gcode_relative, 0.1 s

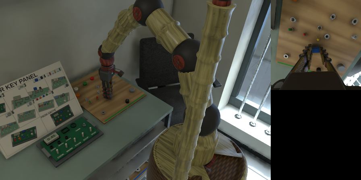R 626 -69 42, 0 0 -100, 38 -93 0, 27. Base. Camera -213 612 946, 53 -57 -63, -72 -70 2

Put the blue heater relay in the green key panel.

G91 G1 X-0.1 Y1.0 Z9.2 A0.0 B0.1 C-0.5 S22.4
